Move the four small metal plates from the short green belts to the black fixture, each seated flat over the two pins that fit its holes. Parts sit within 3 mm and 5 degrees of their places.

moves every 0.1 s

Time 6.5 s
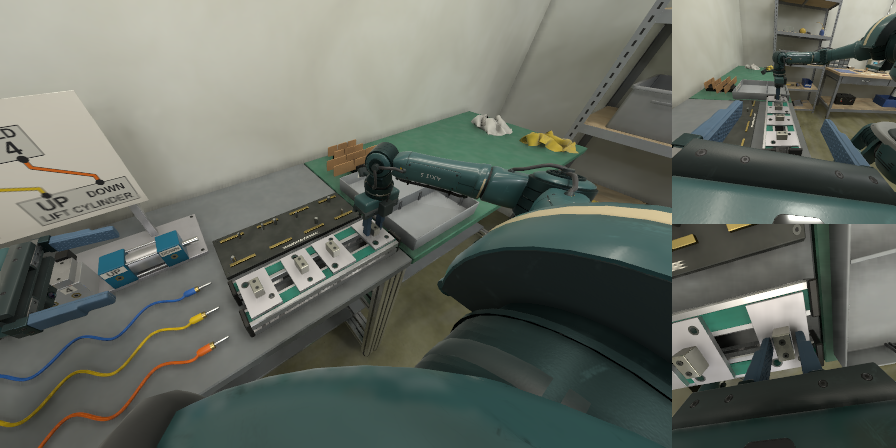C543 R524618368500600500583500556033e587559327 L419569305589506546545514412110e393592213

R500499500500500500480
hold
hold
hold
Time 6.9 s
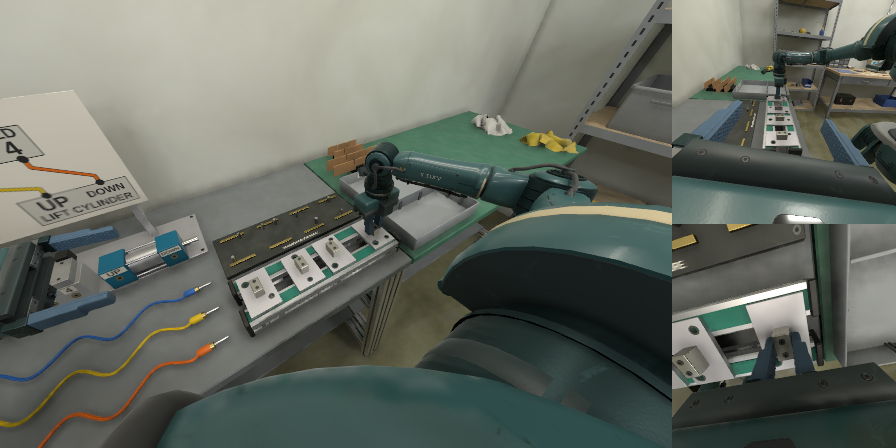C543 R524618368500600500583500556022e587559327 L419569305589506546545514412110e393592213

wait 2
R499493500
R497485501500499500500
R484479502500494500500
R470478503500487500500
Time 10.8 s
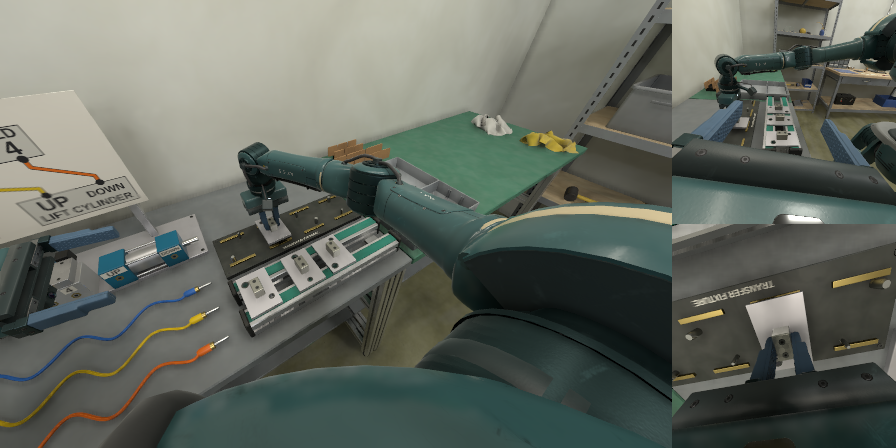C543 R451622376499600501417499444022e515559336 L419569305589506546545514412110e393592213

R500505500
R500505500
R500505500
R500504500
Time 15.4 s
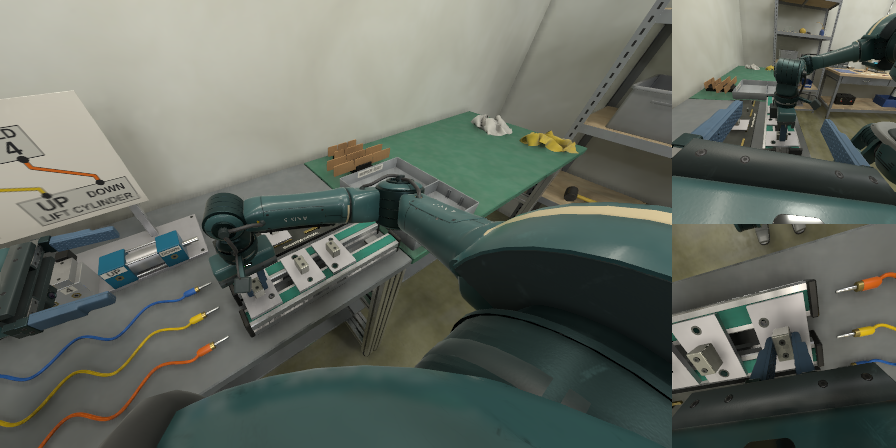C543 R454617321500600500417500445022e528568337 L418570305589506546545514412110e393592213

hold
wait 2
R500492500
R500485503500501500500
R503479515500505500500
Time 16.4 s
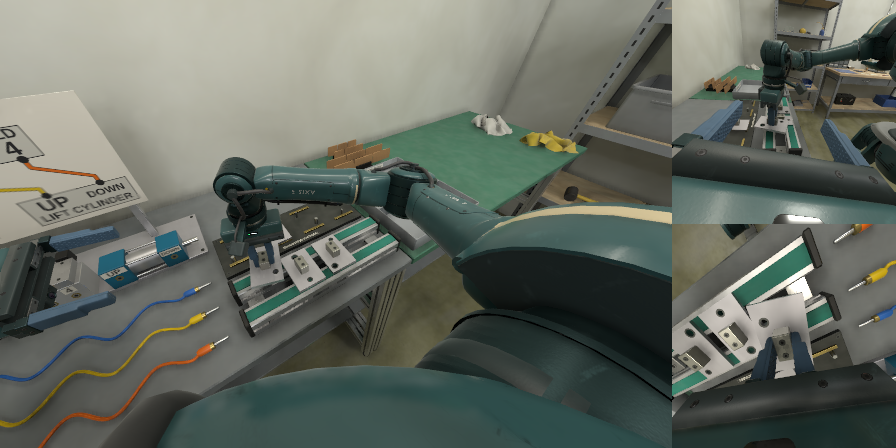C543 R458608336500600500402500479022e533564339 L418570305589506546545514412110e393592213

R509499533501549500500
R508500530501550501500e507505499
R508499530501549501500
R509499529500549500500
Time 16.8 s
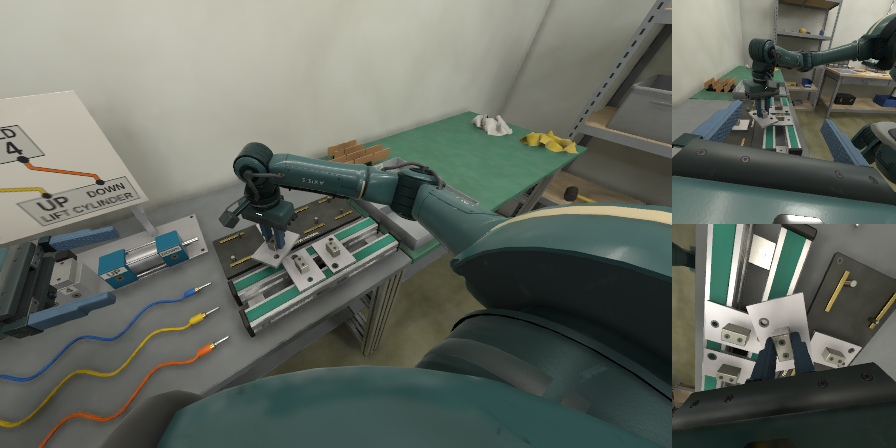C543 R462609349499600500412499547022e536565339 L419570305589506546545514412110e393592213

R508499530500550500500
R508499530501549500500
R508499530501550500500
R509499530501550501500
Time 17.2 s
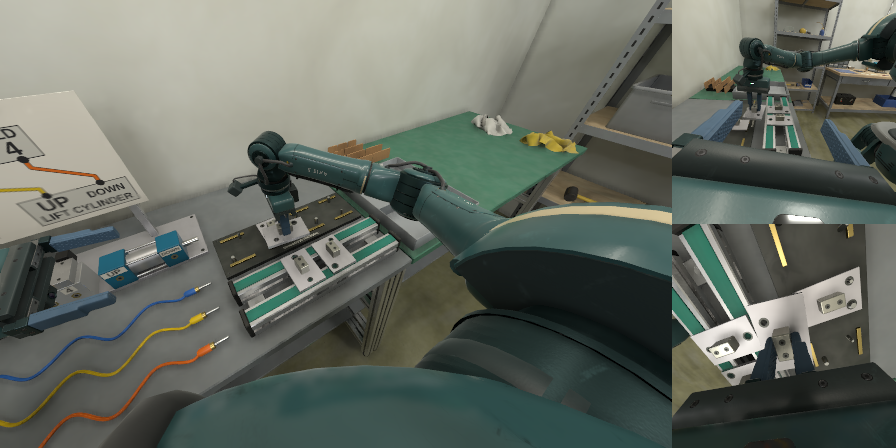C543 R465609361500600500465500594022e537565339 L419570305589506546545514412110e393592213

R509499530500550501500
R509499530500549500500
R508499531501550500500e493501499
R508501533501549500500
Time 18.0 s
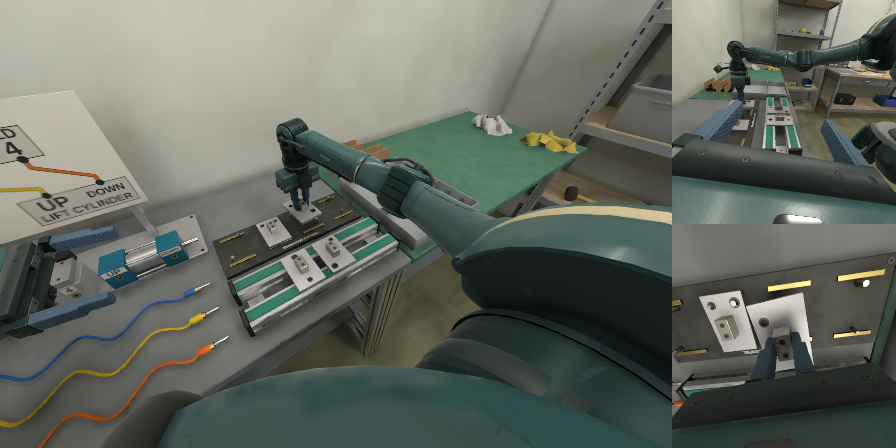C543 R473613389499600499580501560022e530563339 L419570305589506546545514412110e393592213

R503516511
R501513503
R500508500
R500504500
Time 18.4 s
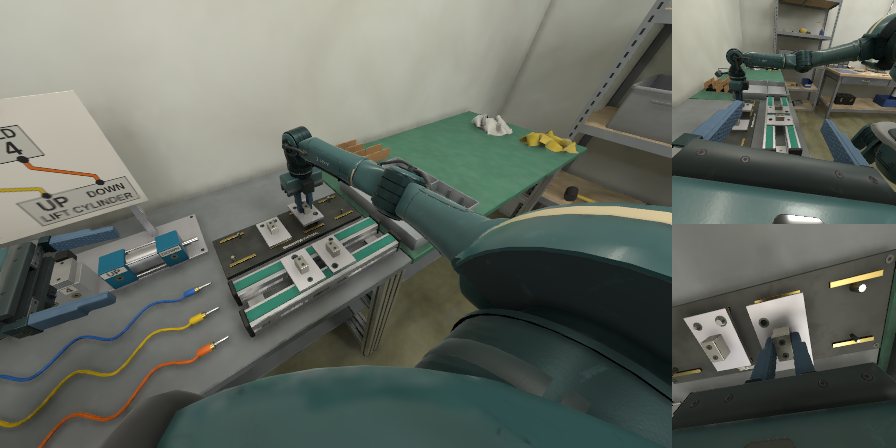C543 R474619392499600500583501556022e528564338 L419570305589506546545514412110e393592213

hold
hold
hold
R500500500
R500503500499501499500
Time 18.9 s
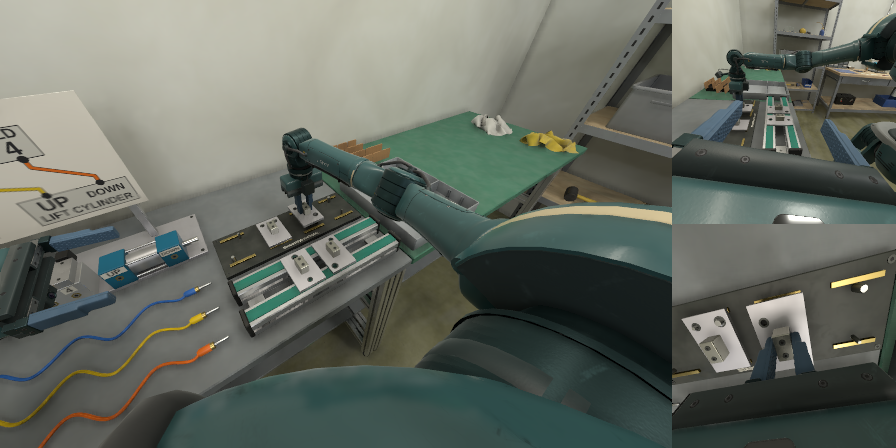C543 R474619392499600500583501556022e528564338 L418570305589506546545514412110e393592213

R500505501
R500505501
R500504500
R500505499
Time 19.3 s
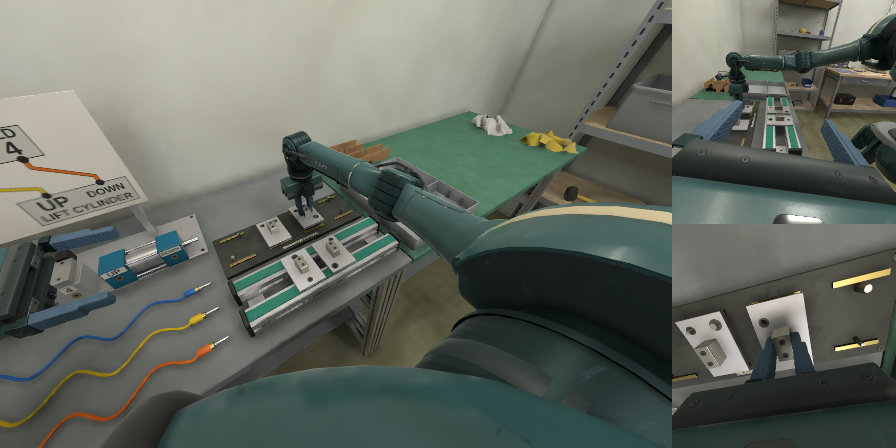C543 R474622392500600499583501555022e527564338 L419570305589506546545514412110e393592213

R500505500
R500505500
R500505500
R500505500
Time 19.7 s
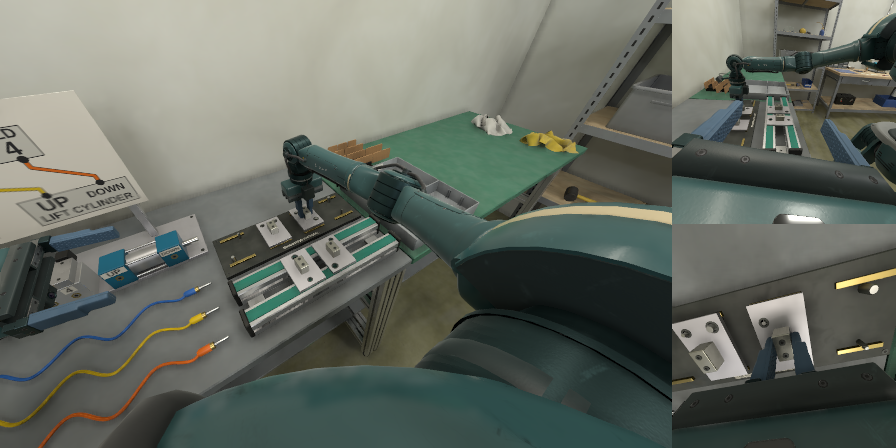C543 R474624392499600499583501555022e526565337 L419570305589506546545514412110e393592213

R500505500
R500504500
R500504500
R500505499500500500500
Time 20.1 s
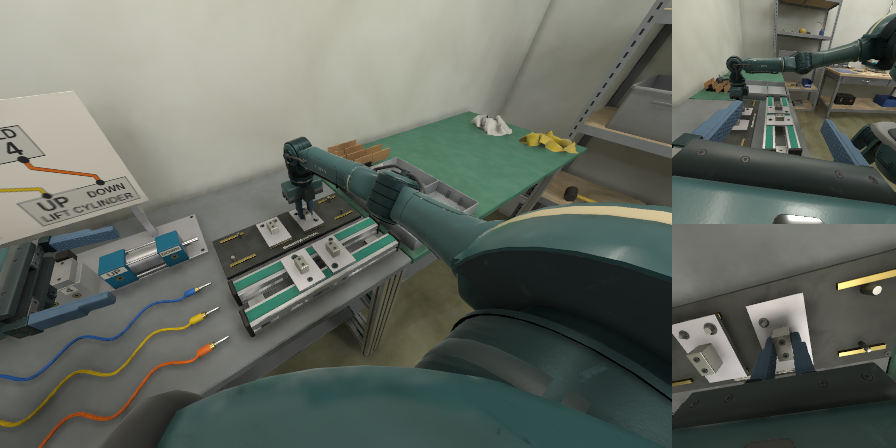C543 R474625392499600499583501556022e526565337 L418570305589506546545514412110e392592213

hold
hold
R500504499500500500526
R500503500
R500502500
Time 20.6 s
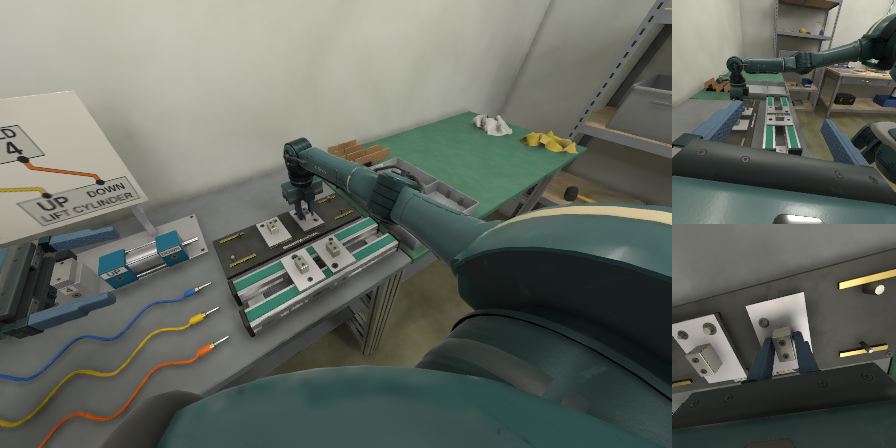C543 R474626392499600499583501556032e526566337 L419570305589506546545514412110e393592213

hold
R500497500
R500496500
R500491500
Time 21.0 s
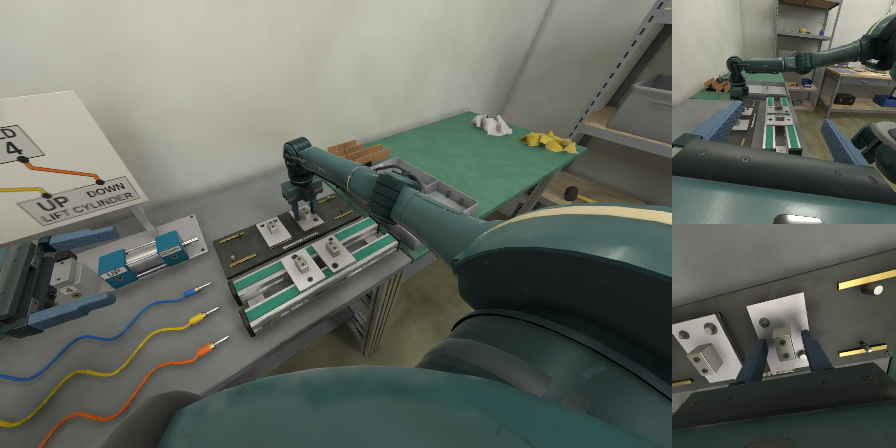C543 R474625392499600499583501556048e526565337 L419570305589506546545514412110e393592213

R501484499
R502473497501500500500
R503465494502500501500
R507470488505500504500
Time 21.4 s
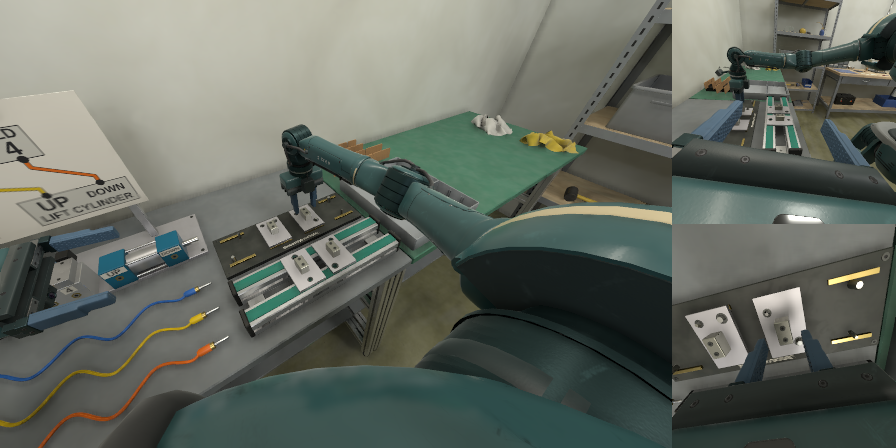C543 R475615391498600501583501555048e531563339 L418570305589506546545514412110e393592213

R510480480508500506500
R513487476510500506500e547516496
R514488473511500507500
R516494469514500509500
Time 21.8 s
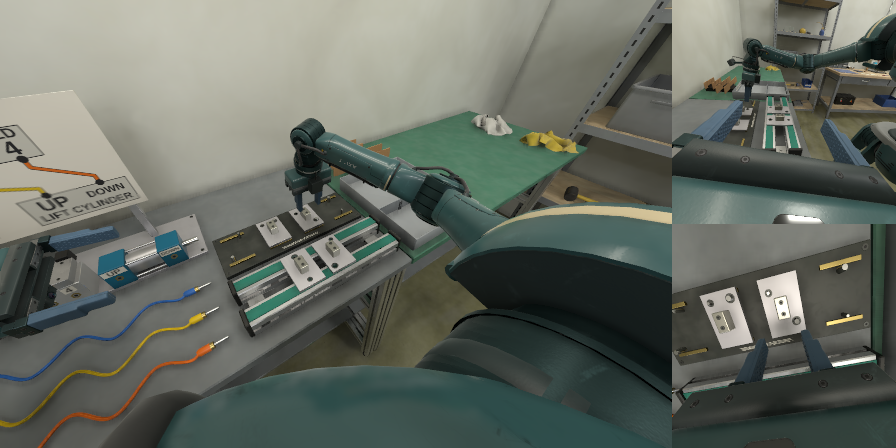C543 R480607382489598516583500555048e550568338 L418569305589506546545514412110e393592213

R518498464516500511500
R522499458519500513500
R524498454521500514500
R524499452519500513500
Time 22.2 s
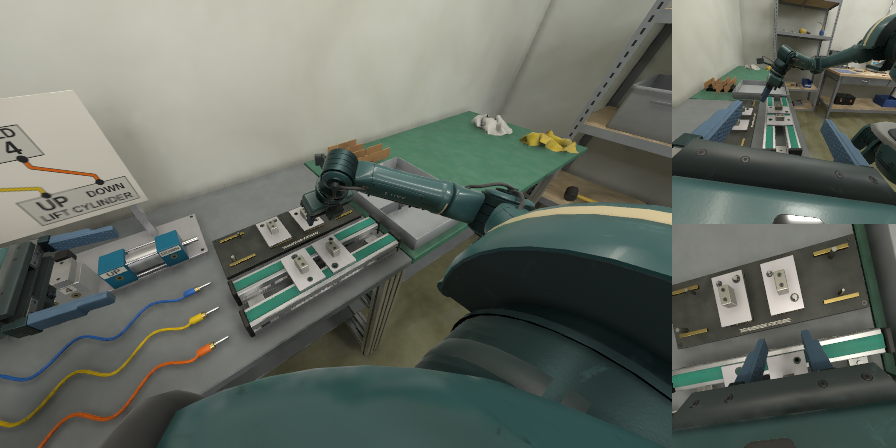C543 R488606366473587542584499555048e577570329 L418569305589506546545514412110e393592213

R521501457514499510500
R516503467507499505500
R511505477503499502500
R506504487
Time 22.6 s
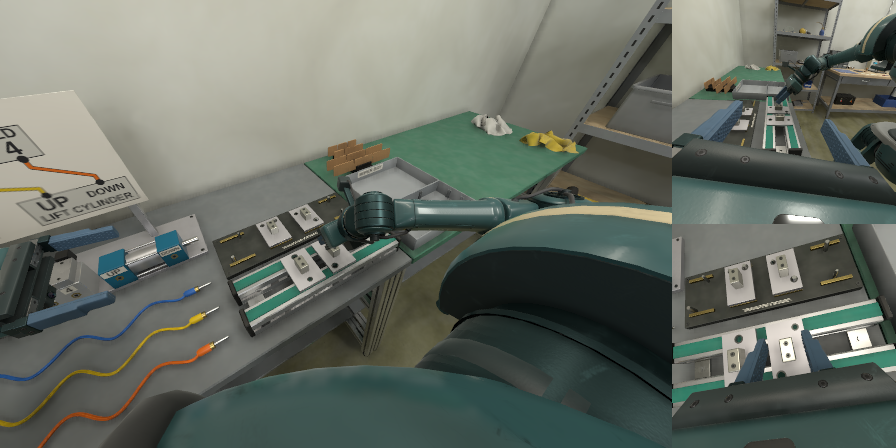C543 R496606351465577553583500555048e590566322 L418569305589506546545514412110e392592213

hold
hold
R500501500
hold
hold
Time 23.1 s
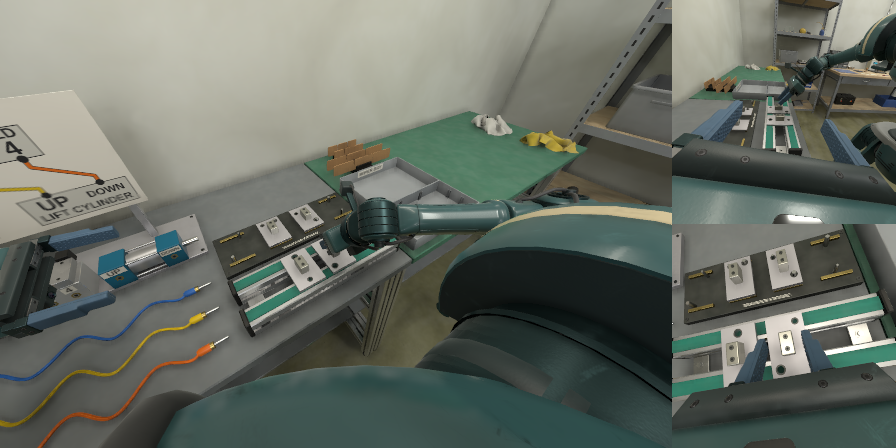C543 R496607350465577553583500555048e591566321 L419569305589506546545514412110e393592213

hold
R499504501
R499509502500500500495
R499515502
R499518503500500500487
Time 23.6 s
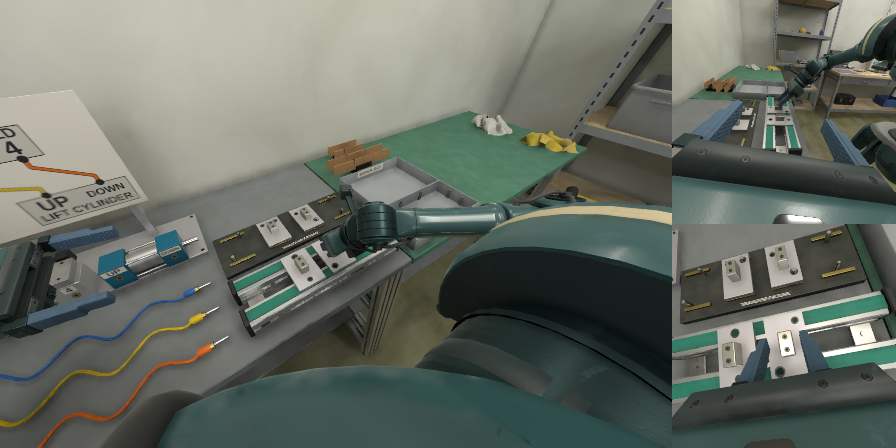C543 R496610350465577553583500555043e591567321 L419569305589506546545514412110e393592213

R498516503
R499512502
R499506501
R500503500
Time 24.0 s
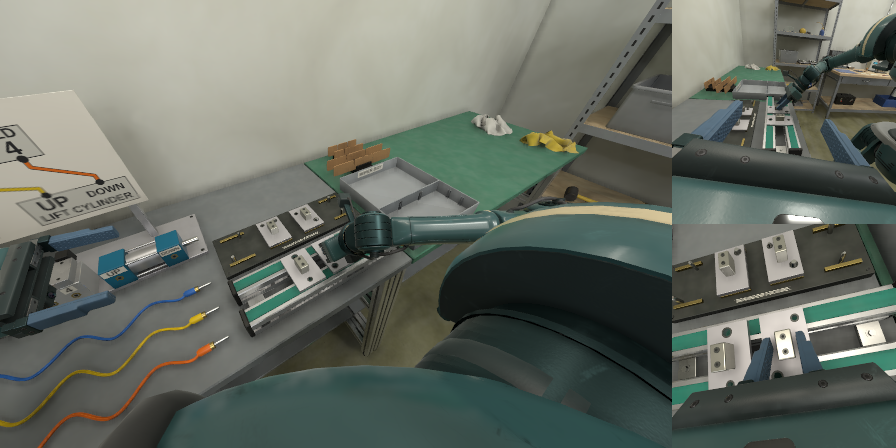C543 R495616351465577553583500555033e590569320 L419569305589506546545514412110e393592213

hold
R500500500500500500480
hold
hold
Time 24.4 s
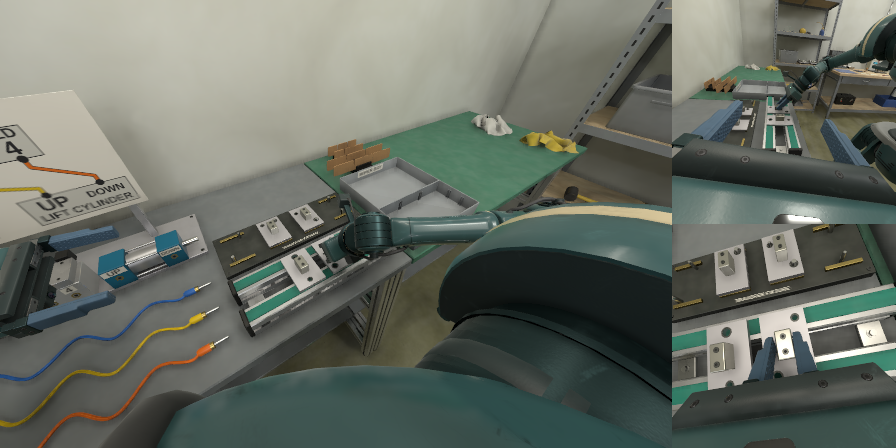C543 R495616351465577553583500555022e590570320 L418569305589506546545514412110e393592213

hold
hold
hold
R500492500
R498483500
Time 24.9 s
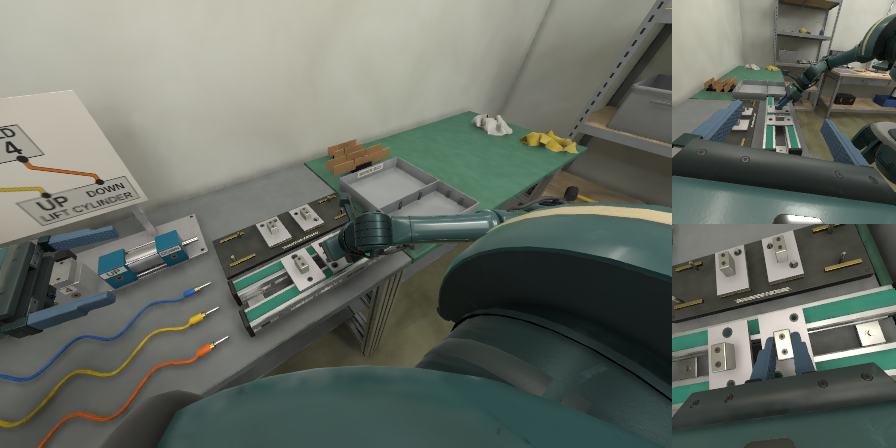C543 R495615351465578553583500555022e590569320 L418569305589506546545514412110e392592213

R487474502
R473471504
R455478507
R441487510
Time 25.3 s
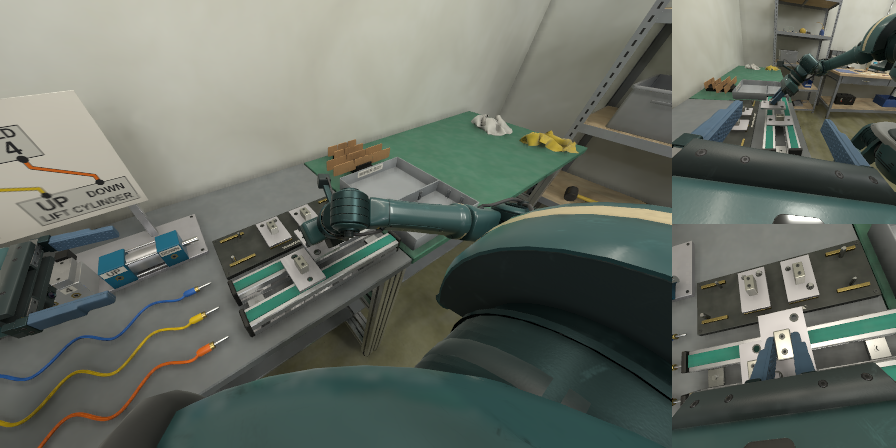C543 R482604353465578552583500555022e579574325 L419569305589506546545514412110e392592213

R435495510
R433498510
R434500510
R433500511
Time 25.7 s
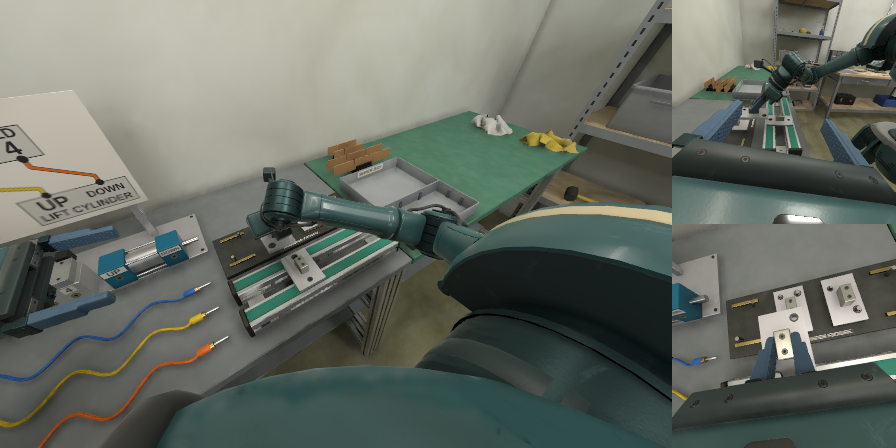C543 R455604358466578552583500555022e549582330 L419569305589506546545514412110e393592213

R435503510e439492503
R436508509e445479507
R449517509e458478505
R463524507501500501500e469484501
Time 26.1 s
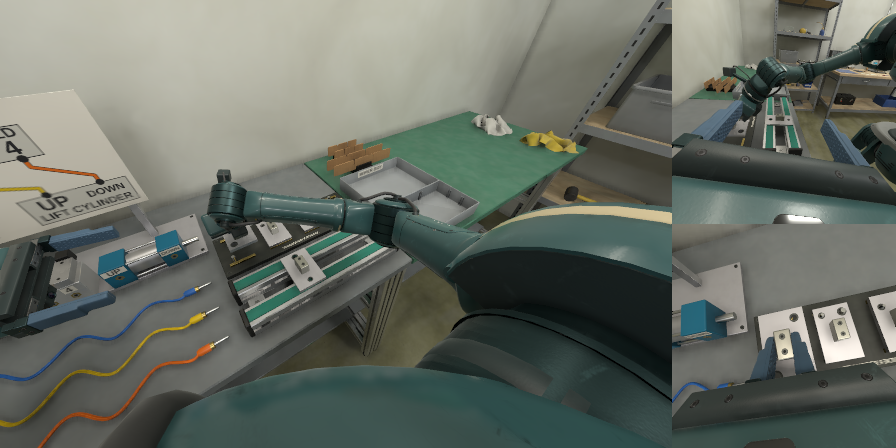C543 R431609361466578552583499555022e526576332 L419569305589506546545514412110e393592213

R479525504e483494498
R492521502e494501498
R499515501
R501509500
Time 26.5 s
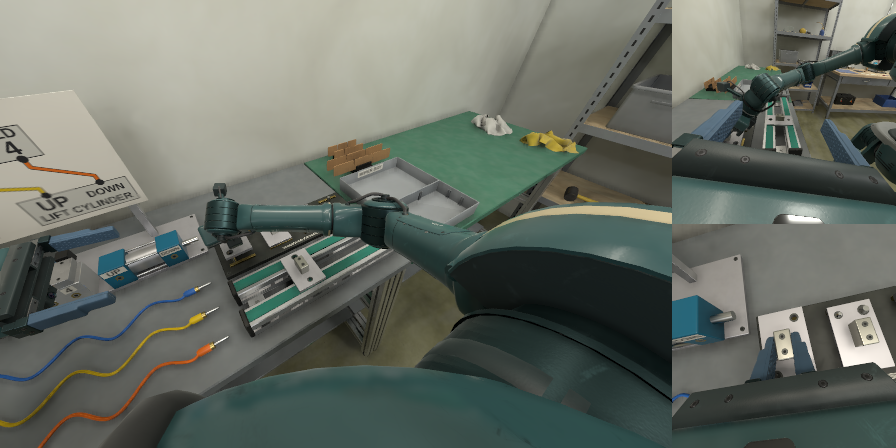C543 R426617362465577553583500556022e522575331 L419569305589506546545514412110e393592213

R501504500
hold
hold
R500500500
R500500500
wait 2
R500501500
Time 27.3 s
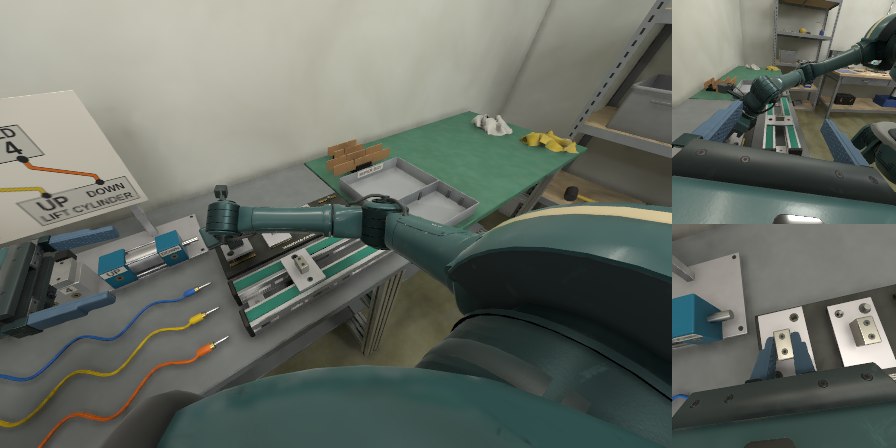C543 R427618362465577553583500556022e522576331 L419569305589506546545514412110e393592213

R501503500
R501505500
R500505500
R500504500
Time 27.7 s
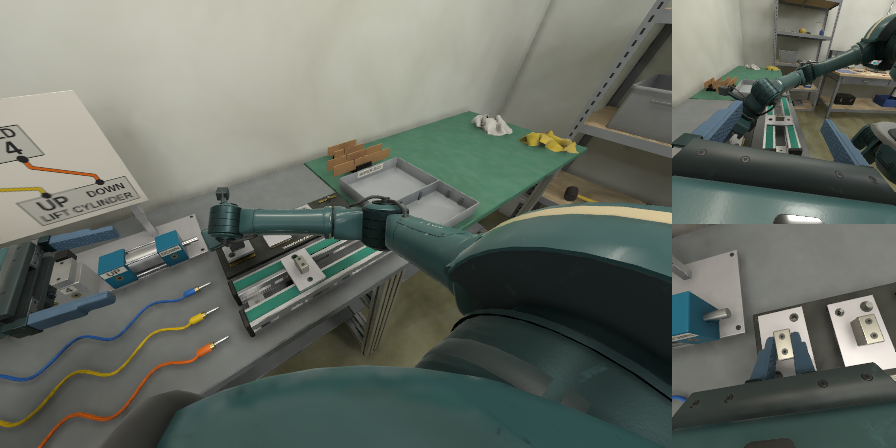C543 R427620362465577553583500556022e522577331 L419569305589506546545514412110e393592213

R500504499
R500505500
R500505500e499498501
R500504500e499494503
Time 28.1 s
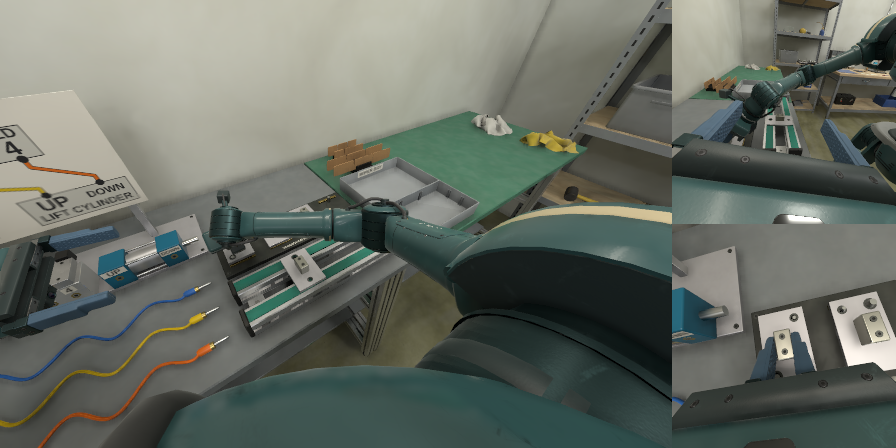C543 R427622362465577553583500555022e522577330 L419569305589506546545514412110e393592213

R500504500e499494503
R500505500e499497502
R500505500e499500500
R500505500500500500500e499502499
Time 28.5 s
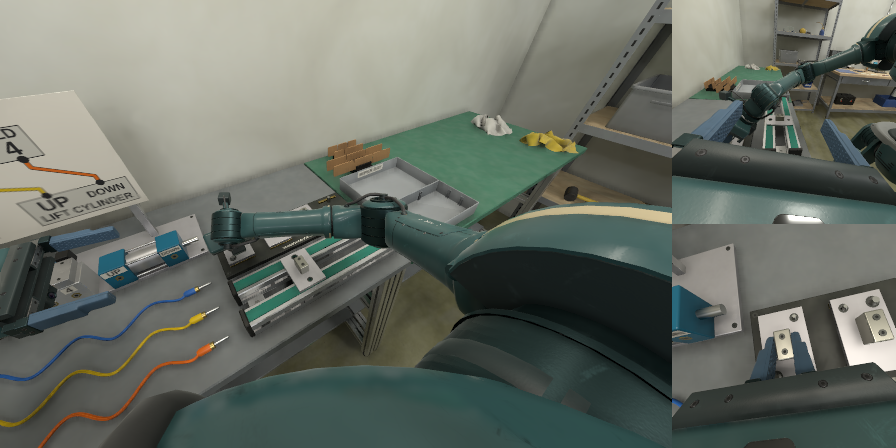C543 R427623362465578553583500555022e521575332 L418570305589506546545514412110e392592213

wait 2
R500504500500500500526
R500503500
hold
R500502500
R500501500
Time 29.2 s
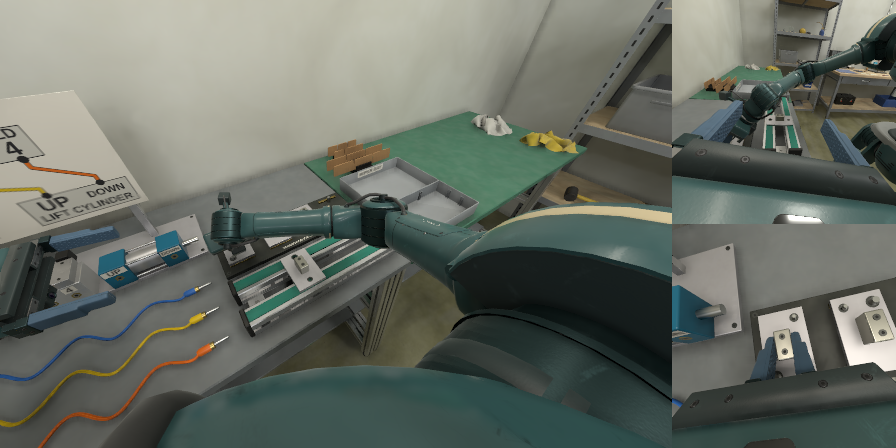C543 R427623362465578553583500555022e521575332 L419569305589506546545514412110e393592213

R500499500
R501493498
R503483496
R507472493
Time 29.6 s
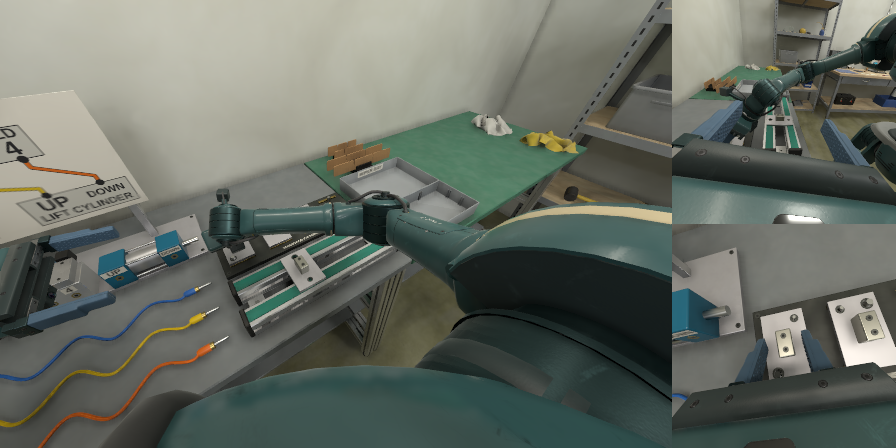C543 R427618361465578553583500555048e522574332 L419569305589506546545514412110e393592213

R513465489
R528467483
R543473477499500499500
R555484474
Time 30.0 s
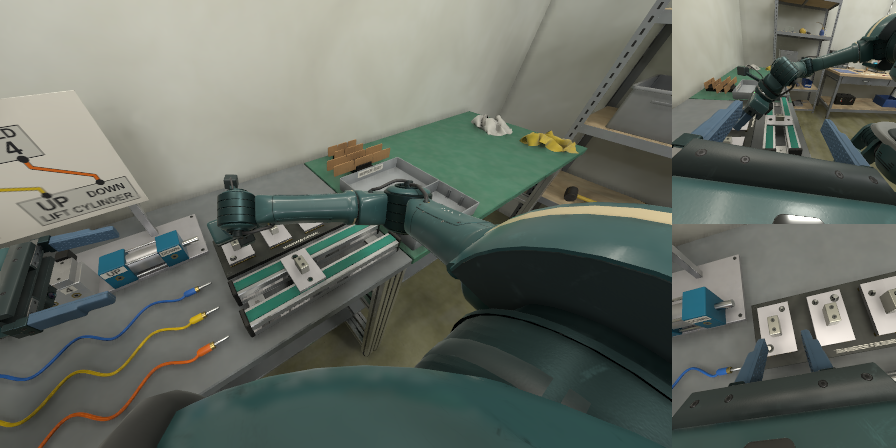C543 R441605353465578552583500556048e532571336 L418569305589506546545514412110e393592213

R559494474
R561501474499500499500
R560502474
R553503477
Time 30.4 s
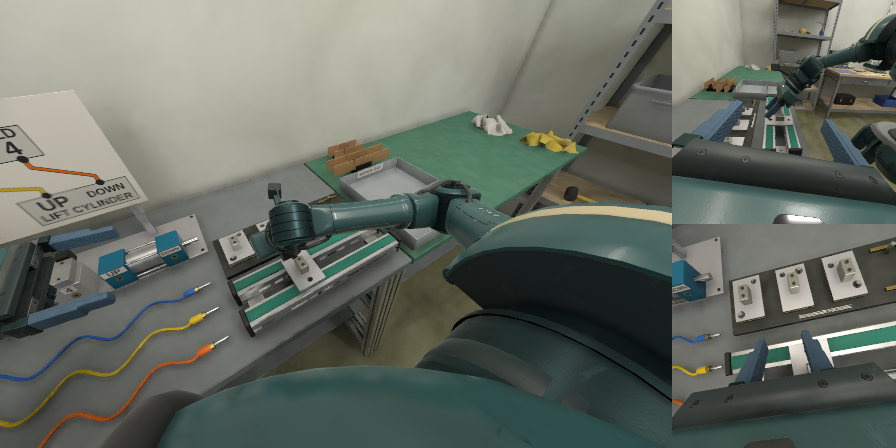C543 R465605343465578552583500556048e554571336 L418569305589506546545514412110e392592213

R544505481499501499500
R533506486
R521505490e520495497
R511504495
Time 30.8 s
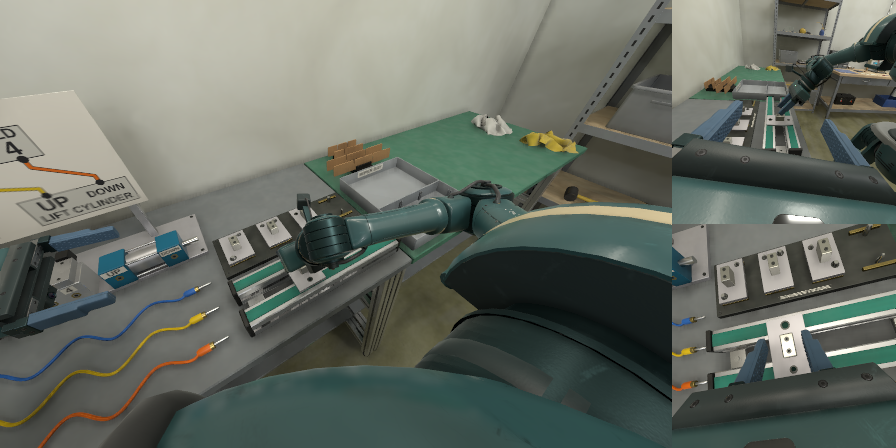C543 R477606337466578552583500555048e567569334 L418569305589506546545514412110e392592213

hold
R501501500
hold
hold
R499504501
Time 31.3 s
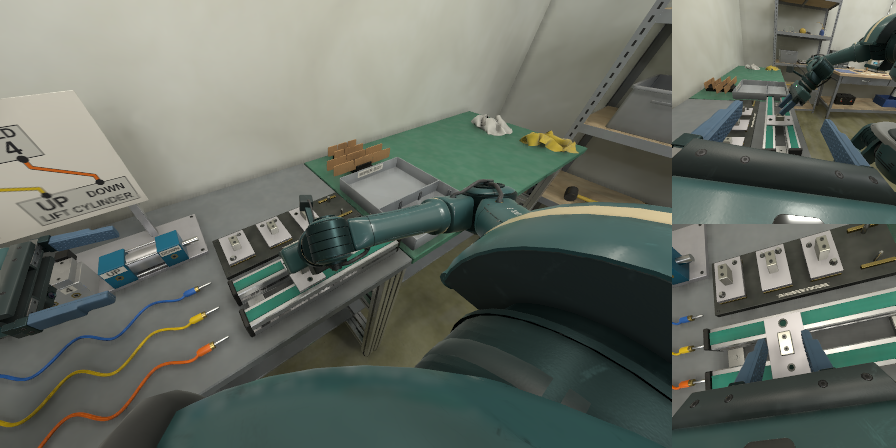C543 R478607337466579552583500555048e568569333 L419569305589506546545514412110e393592213

R499509501500500500494
R498516502
R498519502500499500486
R498517502
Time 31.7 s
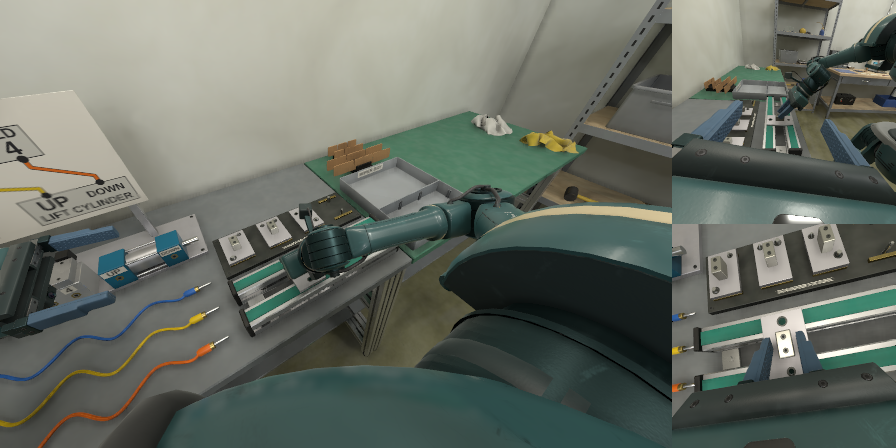C543 R477613338466579551583500556033e568571332 L419569305589506546545514412110e393592213

R499513501
R499507500
hold
hold
R500500500500500500480
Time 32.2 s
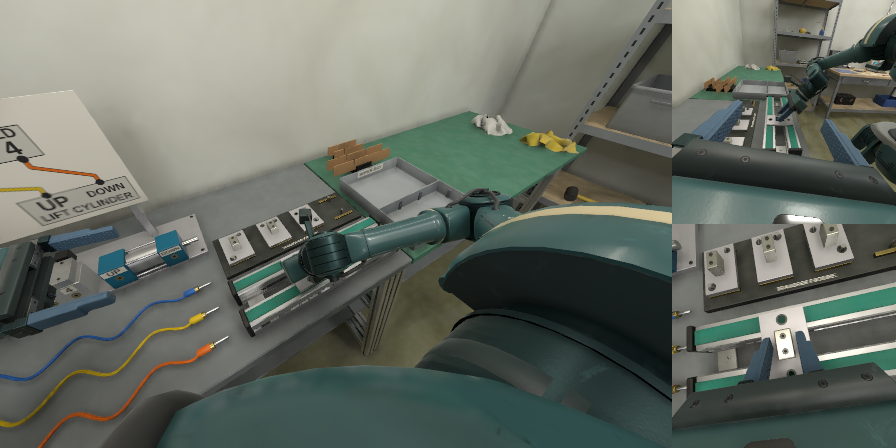C543 R476616338466579551583500556033e568572332 L418569305589506546545514412110e393592213

hold
hold
hold
hold
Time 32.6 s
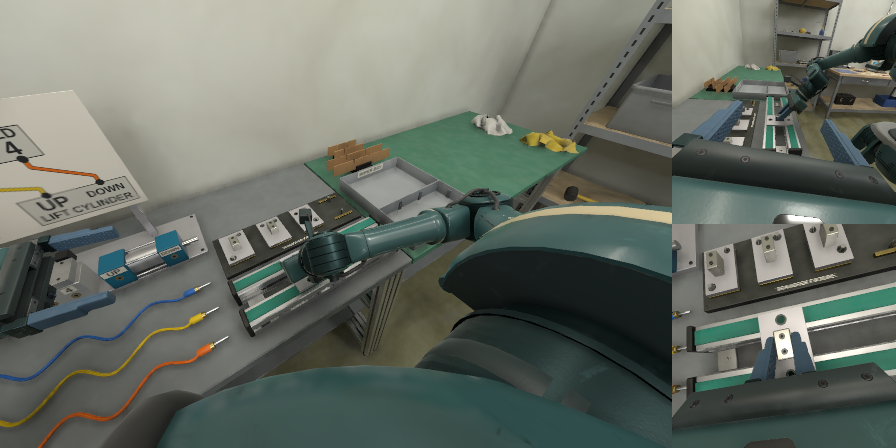C543 R476616338466579551583500556022e568572332 L418569305589506546545514412110e393592213

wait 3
R500492500
R501484503
R504478516
R509478531
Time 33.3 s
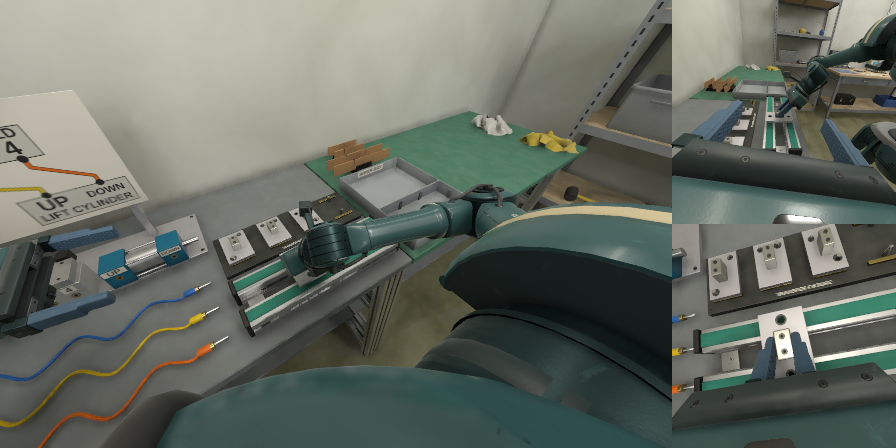C543 R477611341466579551583500556022e569570333 L419569305589506546545514412110e393592213

R514485547
R516492558
R518497564
R518498564e514484498
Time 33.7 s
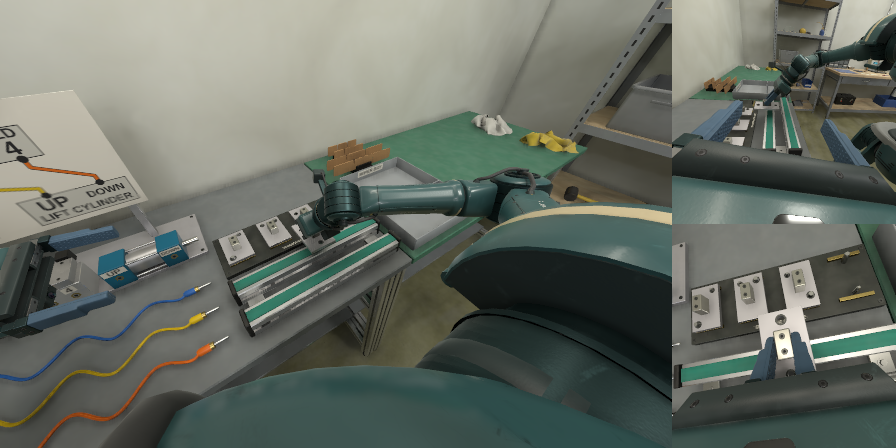C543 R483607363466579551583500556022e578562332 L418569305589506546545514412110e393592213

R519499564e508486500
R519499563
R519501563
R518503562
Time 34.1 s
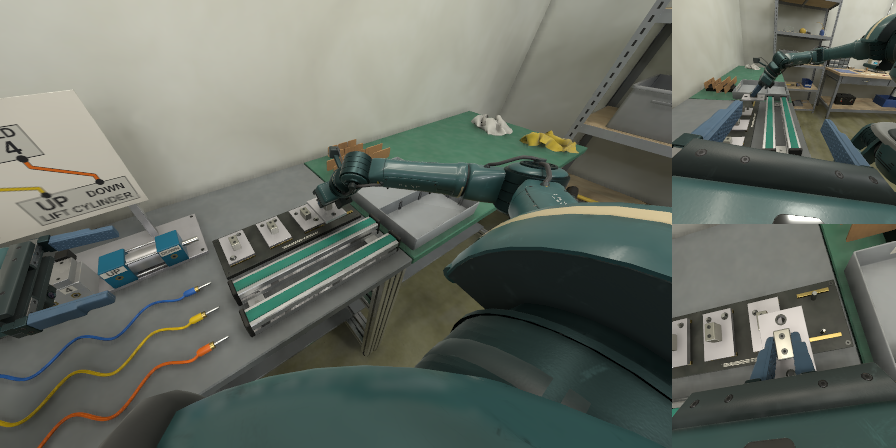C543 R491607390466579551583500556022e580558332 L419569305589506546545514412110e393592213

R515508553
R512514542
R507518526
R503518512501500499500
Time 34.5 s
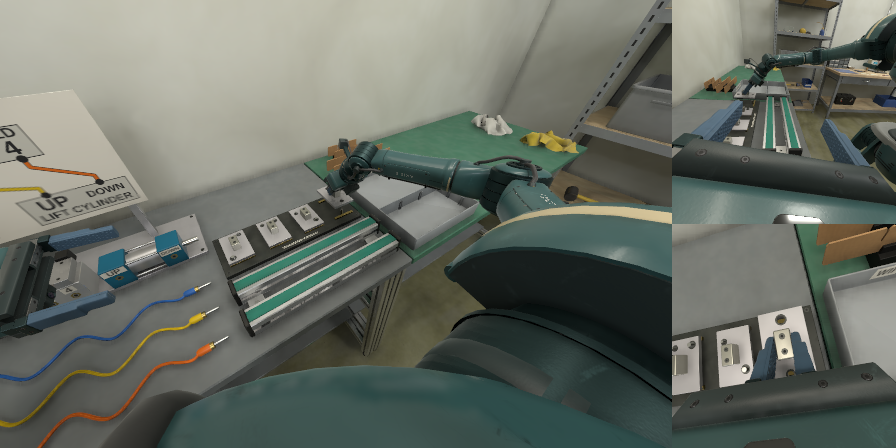C543 R496612408466579551583500556022e575559334 L419569305589506546545514412110e392592213

R500514502
R499508499
R500504499
hold
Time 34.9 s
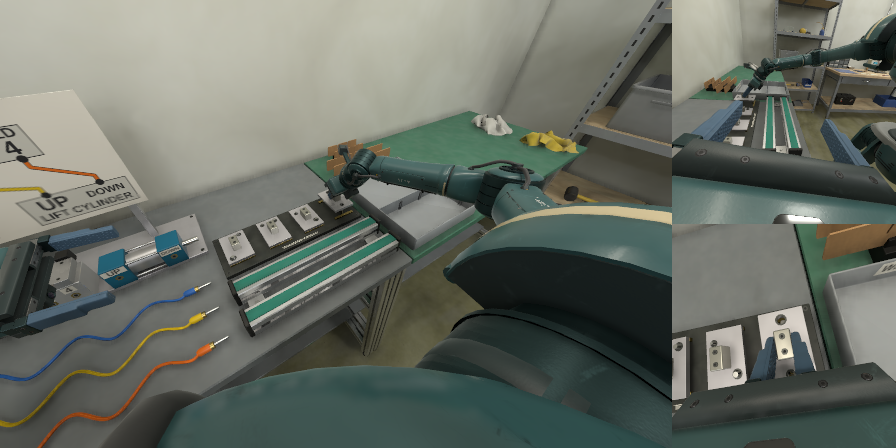C543 R497616409466579552583499556022e574561334 L418569305589506546545514412110e392592213

hold
hold
R499500500
R499502501500500501500
R500504501
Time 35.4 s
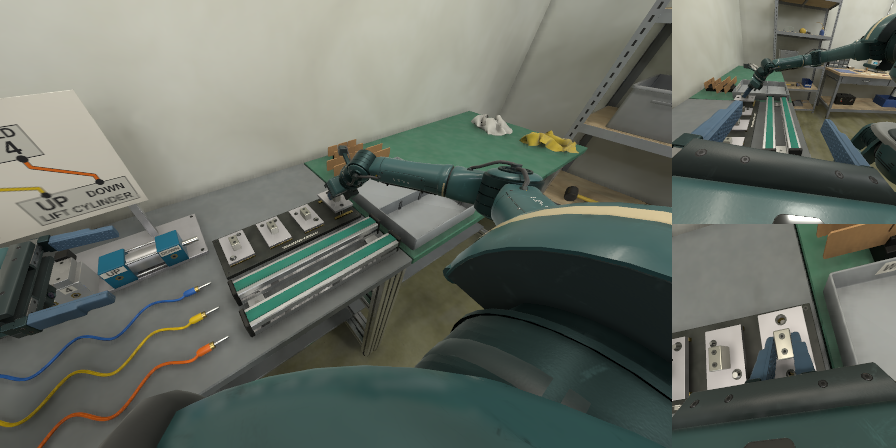C543 R496617409466579552583499556022e574561334 L418569305589506546545514412110e393592213

R500505501
R500505500
R500505500
R500505500
